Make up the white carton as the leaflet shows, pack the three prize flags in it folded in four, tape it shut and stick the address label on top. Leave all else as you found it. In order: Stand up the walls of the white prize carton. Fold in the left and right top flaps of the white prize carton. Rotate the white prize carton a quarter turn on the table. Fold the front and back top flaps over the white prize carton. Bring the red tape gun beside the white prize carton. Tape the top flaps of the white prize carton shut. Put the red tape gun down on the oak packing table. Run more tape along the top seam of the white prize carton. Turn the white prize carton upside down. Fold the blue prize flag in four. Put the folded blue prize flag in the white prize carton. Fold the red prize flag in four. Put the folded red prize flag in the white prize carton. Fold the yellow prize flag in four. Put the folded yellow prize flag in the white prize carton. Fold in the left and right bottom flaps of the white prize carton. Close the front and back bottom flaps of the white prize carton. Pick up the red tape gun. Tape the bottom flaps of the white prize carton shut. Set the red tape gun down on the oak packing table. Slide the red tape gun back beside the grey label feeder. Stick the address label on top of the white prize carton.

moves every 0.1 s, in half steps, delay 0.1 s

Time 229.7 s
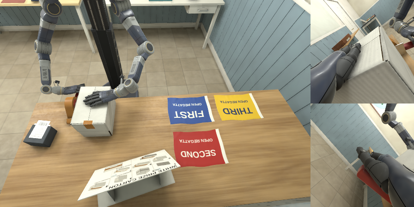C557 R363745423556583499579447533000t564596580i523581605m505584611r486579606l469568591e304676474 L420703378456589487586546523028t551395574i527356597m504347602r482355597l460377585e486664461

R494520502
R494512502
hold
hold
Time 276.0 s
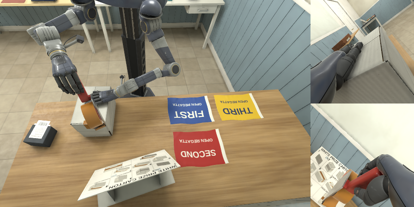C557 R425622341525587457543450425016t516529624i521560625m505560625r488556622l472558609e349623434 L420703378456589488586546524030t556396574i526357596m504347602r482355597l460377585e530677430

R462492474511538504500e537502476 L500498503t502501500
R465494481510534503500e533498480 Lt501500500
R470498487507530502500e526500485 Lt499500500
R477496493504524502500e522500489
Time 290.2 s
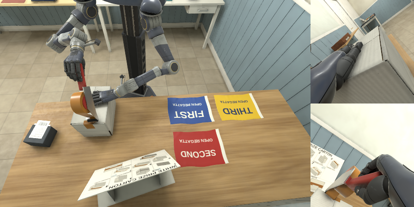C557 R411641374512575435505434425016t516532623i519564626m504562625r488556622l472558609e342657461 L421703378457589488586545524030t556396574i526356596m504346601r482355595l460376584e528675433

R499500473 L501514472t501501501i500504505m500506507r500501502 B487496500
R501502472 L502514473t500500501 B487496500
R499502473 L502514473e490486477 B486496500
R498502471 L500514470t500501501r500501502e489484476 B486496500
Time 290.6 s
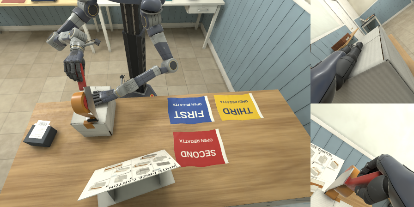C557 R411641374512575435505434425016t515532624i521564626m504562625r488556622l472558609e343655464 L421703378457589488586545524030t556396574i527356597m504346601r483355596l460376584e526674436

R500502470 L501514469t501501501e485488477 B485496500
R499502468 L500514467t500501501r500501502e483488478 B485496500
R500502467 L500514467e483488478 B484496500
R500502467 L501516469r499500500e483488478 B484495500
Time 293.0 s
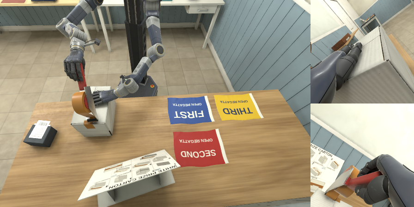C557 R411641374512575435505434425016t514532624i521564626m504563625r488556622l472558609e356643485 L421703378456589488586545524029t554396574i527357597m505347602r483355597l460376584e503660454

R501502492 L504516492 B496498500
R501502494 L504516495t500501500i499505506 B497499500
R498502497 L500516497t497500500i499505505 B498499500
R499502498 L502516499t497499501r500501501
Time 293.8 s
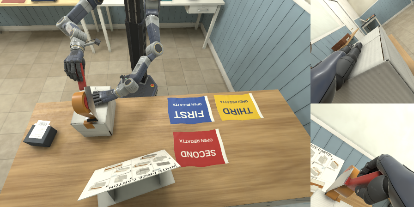C557 R411641374512575435505434425016t514532624i521564626m504563625r488556622l472558609e357642486 L420703378456589488586545524029t553396575i527357597m504347602r482355597l460376584e501659455

R500500500500500500500 L518478504500502497500t499500500i499504504
L536458505501504492500i500503503
Rt503531487 L552460506503508485500t502500500m500501501
L563474510505512481500t503500500i501497497m501496496r500499499
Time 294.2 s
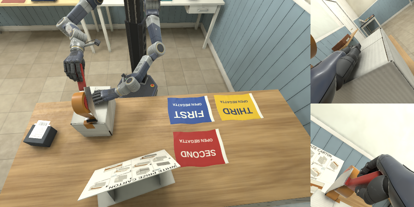C557 R411642373512574434505433426016t514532624i521563626m504563625r488556622l472558609e357643486 L424698378458590488587543522024t550395575i526360601m504352607r482356598l460376584e505658455

L568482511505512481500t504501500i500497496m501495495
L567484512503512480500m500496496e526464488
L567486512503514480500m500498498
L563486510504512482500
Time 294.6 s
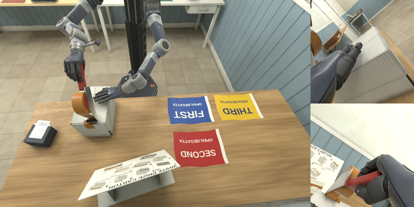C557 R411641373512574434505433426016t514532624i521563626m504563625r488556622l472558609e357643486 L439694380471596494594530515028t555396575i526357597m504348603r482355597l460376584e513652453

L538492506504506489500
L511496504502502496500
Rt504531486m501489496
hold
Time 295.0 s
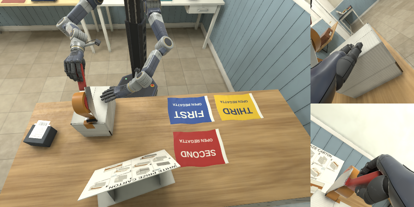C557 R412641373512574434505433426016t514532624i521563626m504563625r488556622l472558609e357643486 L449693381479598498597521510029t555396575i526357597m504347602r482355597l460376584e515648452

hold
hold
L500506503
L500512503
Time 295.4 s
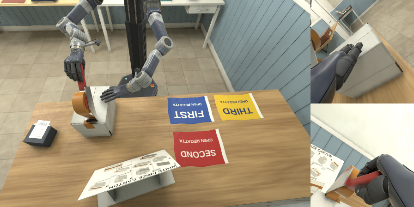C557 R412641373512574434505433426016t514532624i522563626m505563625r488556622l472558609e357643486 L449693381479598498597521510029t555396575i526357597m504347602r482355597l460376584e515648452

L498514504
L498512504
Rt505531487 L498512504499500498500
L500512503
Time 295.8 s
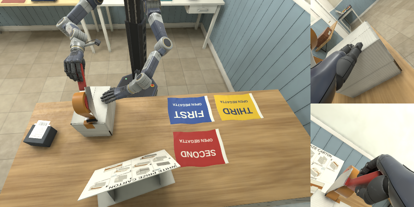C557 R412641373512574434505433426016t514532624i522563626m505563625r488556622l472558609e357643486 L448696381479598498597521510029t555396575i526357597m504347602r482355597l460376584e514649452

L501508504
Li500501501
Lm500502503
Lm500503503r500501501
Li501501502m500503504
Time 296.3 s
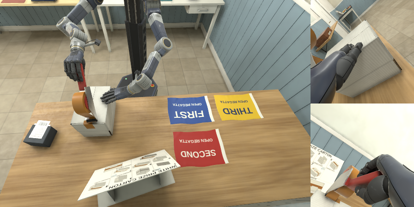C557 R412641374512574434505433426016t515532624i522563626m505563625r488556622l472558609e357643486 L449697381479598497597521510031t555396575i526357596m504345600r482355597l460376584e514650452

hold
R498500504t506531486 Lm500504504
R490504507498494501500 L498506504i500500501m500502503
R484508512494486502500 Lm500503503
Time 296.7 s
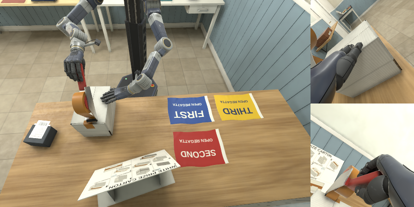C557 R411641374512574434505433426016t515532624i522563626m505563625r488556622l472558609e357643487 L448697381478598497597522510030t555396575i527357597m504345600r482355597l460376584e514650452

R481512512494484502500 L499508506i501500500m500504504
R481510512494484502500 Li500502502m500505505
R482510509494484502500 L501510504i500502502m500505505
R483510508494484502500 L501512502i500501500m501503503
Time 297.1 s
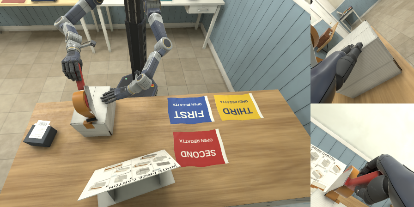C557 R408644376519570431515429432016t515532624i522563626m505563625r488556622l472558609e351644491 L448697381477597497597523510030t555396575i527357597m504346601r482355597l460376584e514650453

R480512507494484502500 Lm501505504
R480512507493484500500 Lm501503503
R480510507493484500500 Li500501501m500505504
R482510506494484502500 Li500501502m500504502
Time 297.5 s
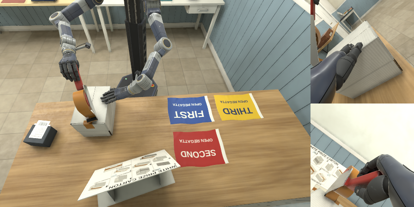C557 R404646377527565429524424439016t515532624i522563626m505563625r488556622l472558609e344640495 L448698381477597497597524510030t555396575i527357597m505346601r482355597l460376584e514651453

R479510506494484502500 Lm500504503
R480510510494484502500 Lm500502500
R480512520493490500500 Li500501501m500503502
R482514529493496498500 Lm500504504
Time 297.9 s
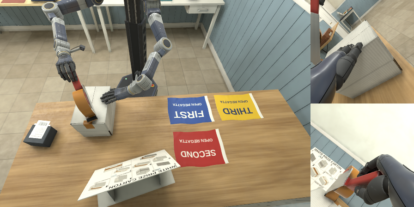C557 R399648379534561429532421447016t515532624i522563626m505563625r488556622l472558609e339627497 L448698381477597497597523510031t555396575i527356596m505345598r482354596l460376584e514651453

R481514535495500496500
R481512537494500495500 Lm500505505
R482514536494500495500 Li499502503m500505506
R484512532495500496500 L501508504r500502502
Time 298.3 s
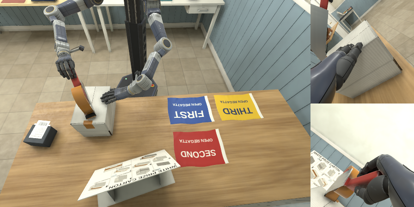C557 R395651386536555425529417453016t515532624i522563626m505563625r488556622l472558609e335635504 L448698381477597497597523510031t555396575i527356596m504345598r482354596l460376584e514650453

R490506520 Lm500505507
R498502507500500500500 Li500501502r500502502
Li500501501r500502503
Li500502502m500504505
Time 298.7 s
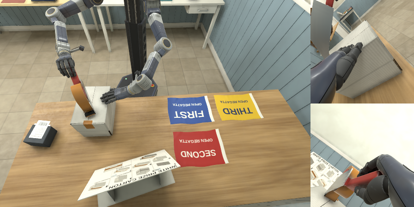C557 R393652389537553424528415455016t515532624i522563626m505563625r488556622l472558609e333640508 L448698381477597497597523510031t555396575i527356596m504345599r482355597l460376584e514651453

Lm500505506
Li500502502m500506506
R500500500 Li500501501m501506507r501501501
R500502500 Lm501506507
Li501500500m501506507
Li501500499
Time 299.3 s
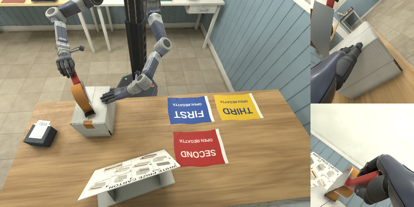C557 R393653389537553424528415455016t515532624i522563626m505563625r488556622l472558609e333640508 L448698381477597497597524510029t555396575i526357598m504346601r482356598l460376584e514651453

R500500500503500500500t506531486i498472487m499490496
Li500500499
R510500500501504502500 Li500500498
R524496499498514501500 Li500499497
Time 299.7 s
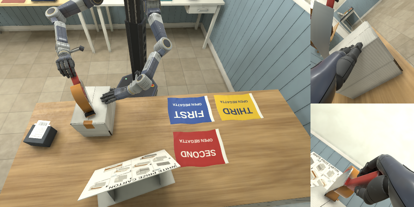C557 R393653389537553424528415454016t516532624i521563626m504562625r488556622l472558609e333639508 L448698381477597497597524510030t555396575i527357598m505346601r483355598l460376584e514651453

R535492496496520501500 Li500499496m500507507
R536490495496520501500 Li501498495
R535490493496522501500 L504510505i501497494m500507508
R534492492498522501500 Li500500499r500501501
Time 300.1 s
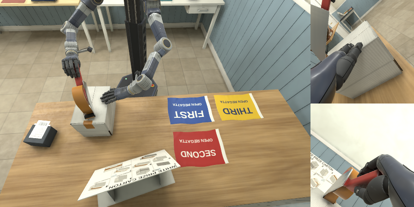C557 R400651387525551418522414453016t516531624i521562626m504562625r488556622l472558609e345663509 L448698381477597497597524510031t555396575i527356594m505346600r483355597l460376584e514651453

R532496489500524500500 Li499502503m500508509
R532494486500524500500 Li499502504
R532498483501524502500 Li500502504
R534496482501524502500 Li500501502m500509510
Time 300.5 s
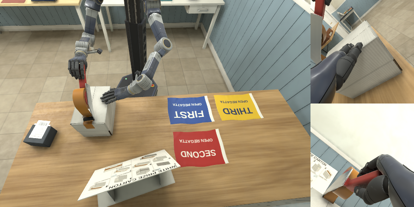C557 R407651384510553416514415449016t516531624i521562626m504562625r488556622l472558609e373680507 L448698381477597497597523510031t555396575i527356595m504345600r482355597l460376584e514651453

R527496487503518500500
R514496495506508501500
R500496500507502500500
R496498501510500500500
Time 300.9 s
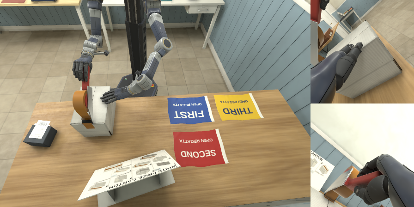C557 R411651381501556417510417444016t516531624i521563626m504562625r488556622l472558609e389682504 L448698381477597497597524510030t555396575i527356596m504345601r482355597l460376584e514651453

R497498500512500499500 Lm501509509
R500500500513500500500
R500504500513500500500 Lm501509509
Rt504530487 Lm501510510
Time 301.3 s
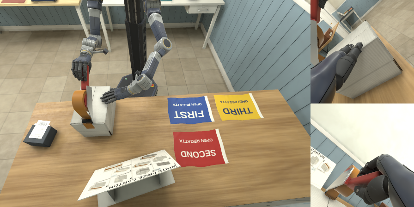C557 R411650381501560420510420441016t517532623i521564626m504563625r488556622l472558609e388680502 L448698381477597497597524510030t555396575i527356596m504346601r482355597l460376584e514651453

hold
Lm501511511
R500506500
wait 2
R498508511507500500500
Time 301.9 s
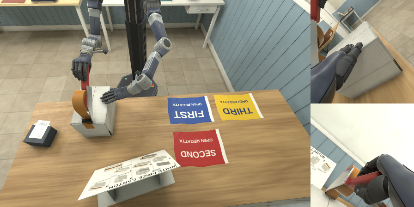C557 R411650381501560420510420440016t516532623i521564626m504563625r488556622l472558609e388680502 L448698381477597497597524510030t555396575i527357597m504346601r482355598l460376584e514651453

R497510522504500499500 Li500500501
R497512525504500499500 Lm501511511
R495512524504500499500
R495512524503500500500t503529487i498470486m501489496 Li500502502
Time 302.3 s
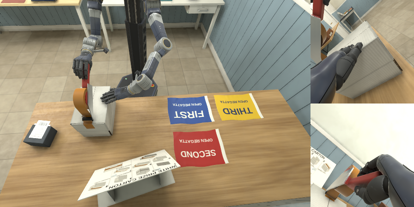C557 R411651385501558419510419442016t516532623i521564626m504563625r488556622l472558609e388682506 L448698381477597497597524510030t555396575i527356597m504346601r482355598l460376584e514651453

R495512524502502499500 Li500503503
R497512525 Li500502502m501512512
R498510524504500499500 Li500500499
R497510522503500500500
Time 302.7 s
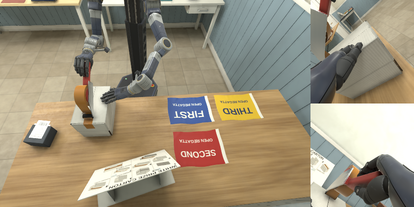C557 R410653391501555417509417445016t516532623i522564626m504563625r488556622l472558609e388686511 L448698381476597497597524510029t555396575i527357598m504347602r482356598l460376584e514651453

R497510522
R498508514504500499500 Lr500499500
hold
hold
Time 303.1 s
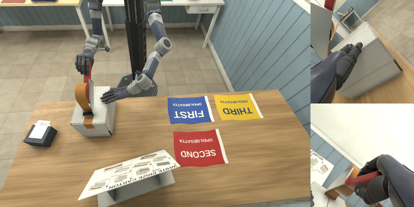C557 R410654394501553415510416447016t516532623i522564626m504563625r488556622l472558609e389688516 L448698381476597497597524510030t555396575i527357596m504347602r482355598l460376584e514651453

R500504500
R500504503 Lr500500499
R498506514 Lm502512511
R498506527 Lr500500499
R498508534504500499500 Lr500500501
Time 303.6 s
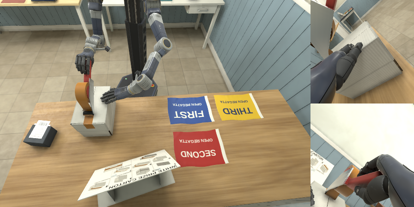C557 R409654397501553415510416447016t516532623i522564626m504563625r488556622l472558609e388690519 L448698381476597497597524510029t555396575i527357596m505347602r482355597l460376584e514651453

R499508536 Lm501512512r500500501
R498506534
R497506532504500499500 Lr500499499
R497508532 Lr500498498
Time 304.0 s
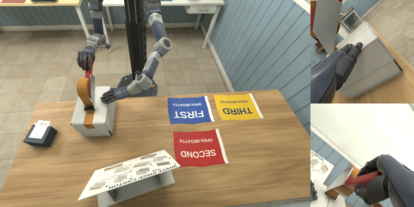C557 R409654404501552415509415448016t516532623i522564626m504563625r488556622l472558609e389692524 L448698381476597497597524510030t555396575i527357596m504347602r482355598l460376584e514651453

R498508534
R498508534506500501500
R498508534504500499500
R498506534
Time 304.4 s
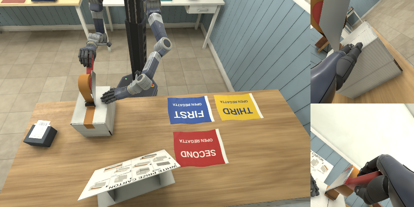C557 R409655411501551414509414450016t516532623i522564626m504563625r488556622l472558609e390694531 L448698381476597497597524510030t555396575i527357596m504347602r482354597l460376584e514651453

R497506532
R497508532506500501500
R498508534504500499500
R498506534504500499500
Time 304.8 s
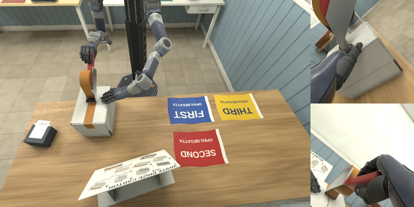C557 R408656419501549413509413451016t516532623i522564626m504563625r488556622l472558609e391695539 L448698381476597497597524510030t555396575i527357596m504347602r482354597l460376584e514651453

R500506533
R500506533
R497506532504500499500
R497508532
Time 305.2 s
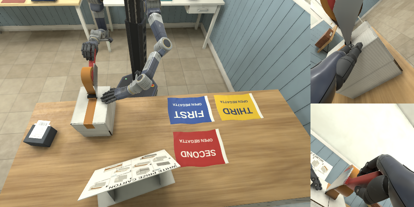C557 R408656426501548412509413452016t516532623i522564626m504563625r488556622l472558609e392696547 L448698381476597497597524510030t555396575i527357596m504347602r482354597l460376584e514651453

R497508532504500499500
R498506534
R497506535506500501500
R497506532506500501500
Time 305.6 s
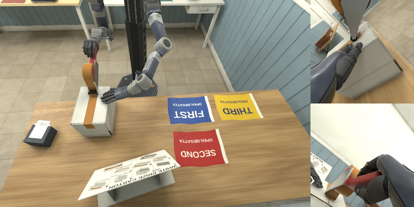C557 R408657433501547412509412453016t516532623i522564626m504563625r488556622l472558609e394695556 L448698381476597497597524510030t555396575i527357596m504347602r482354597l460376584e514651453

R497506532504500499500t503529488
R498508534504500499500
R498508534 Lm501512513
R497506532504500499500
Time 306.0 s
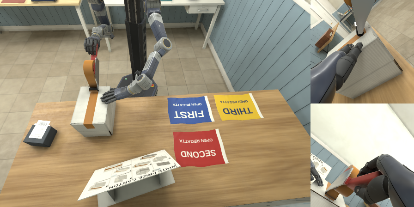C557 R407658441501546411509411455016t516532623i522564626m504563625r488556622l472558609e396693565 L448698381476597497597524510030t555396575i527357596m504346602r482354597l460376584e514651453

R497506530 Lm501512512
R497504520 Lm501516515
R498504507
Lm502514513
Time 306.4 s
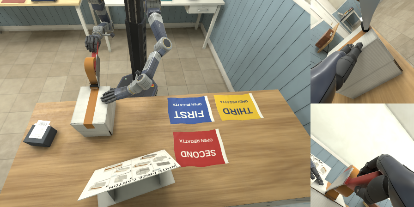C557 R407658446501545411509411456016t516532623i522564626m504563625r488556622l472558609e397691573 L448697381476597497597524510029t555396575i527357596m504347603r482354597l460376584e514651453

hold
R498506501506500501500
R498516514498500501500 L502514503m501512511
R498528527492500499500 L502516503
R496532531488500497500 Lm501511510
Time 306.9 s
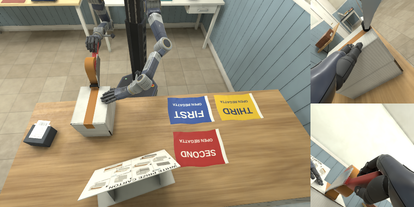C557 R407660448501541409509409459016t516532624i522564626m504563625r488556622l472558609e396690576 L448698381476597497597524510029t555396575i527357596m505347602r482354597l460376584e514651453

R496534528486500498500 L502516506
R497536525486500498500 Lm501512511
R497538522484500499500 L502516503i500501501
R499540518484500499500
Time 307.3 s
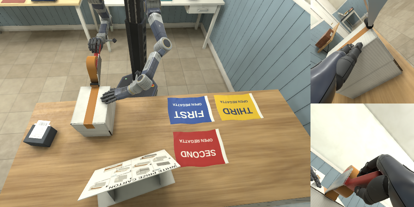C557 R406667454502528404507404473016t516531624i522563626m504562625r488556622l472558609e394686585 L448698381476597496596524510030t555396575i527356596m504346601r482354597l460376584e514651453

R498540514484500499500 Li500501502m501513513r500501500
R498538511484500499500 Lr500499499
R498538511483500498500 Lr500500499
R500540510482500499500 Lm501513513r500501500
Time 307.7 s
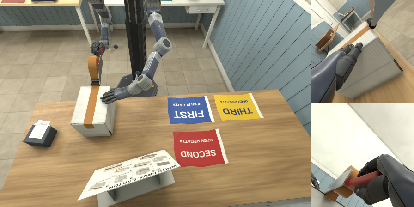C557 R406676458502514401507401486016t516531624i522562626m504562625r488556622l472558609e393685587 L448698381476597496596525510030t555396575i527356597m504346601r482354597l460376584e513651453

R499540508483500501500 Lr500500499
R498540504484500499500 Lm501514514r500500501
R498538501483500498500
R500532503480500497500t508535486i498477488m501491496
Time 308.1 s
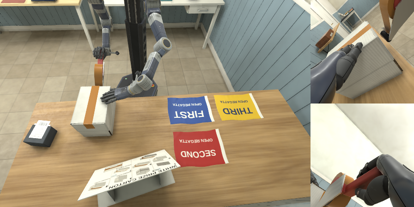C557 R406687459502500400506400500017t510529624i522558625m504563626r488556622l472558609e393688581 L448698381475597497596525510030t555396575i527356596m505346601r482354597l460376584e513651453

R501534504482500499500 Lm501515514r500500499
R500520503t512535486i498478489 Lm501515514r500501500
hold
Li500501501
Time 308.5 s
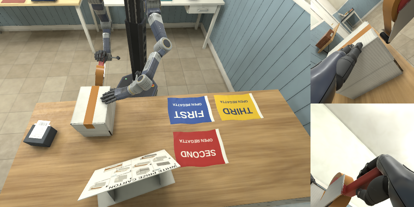C557 R406691460502493400506400507017t511529624i522558625m505563626r488556622l472558609e393690577 L448698381475597496596525510030t555396575i527357597m505346602r483356598l460376584e514651453

hold
Rt512535485i497477488 Lr500499498
Lr500499497
Lm500514514
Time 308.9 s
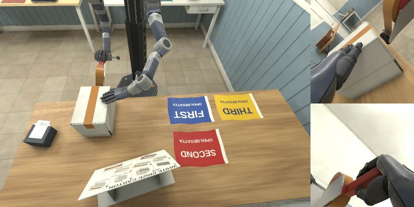C557 R406691460502494400506400507017t512529624i521558625m506563626r488556622l472558609e393690577 L448698381475597496596525510029t555396575i527357597m505347602r483356599l460376584e514651453

Rt513535485i499478489 Lr500499497
Lr500499496
R500496500 Lm500514513r499498496
Lr499498496
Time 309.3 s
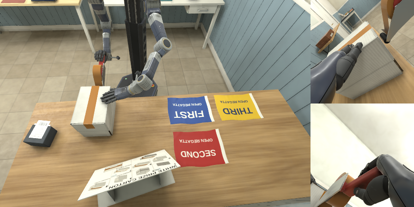C557 R406691460502494400506400507016t518528624i519560625m505560624r488556622l472558609e393690577 L448698381475597496596525510030t555396575i527357597m504346602r482355597l460376584e514651453

Rt504536484m499496498 Lr500500501
Rt500536484m499498499
Lm501515514
Rt499536485e491504492
